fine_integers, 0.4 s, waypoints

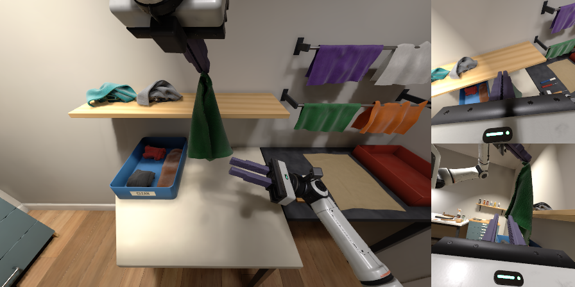R 443 -54 271, 10 94 32, 99 -13 5, 26. L 507 27 519, 80 -17 -58, -21 -98 0, 3. Base. Head 0 38. Camera 156 0 576, 79 0 -61, 0 -100 0
44285,-5435,27080,-10184,-9609,-14795,2602,50693,2696,51911,26895,-2905,13954,279,0,0,0,-20,6590

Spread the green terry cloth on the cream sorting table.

44693,-3886,27617,-10040,-9203,-14127,2602,50748,2727,51908,26867,-2776,14022,180,-2,-2,0,-25,6590
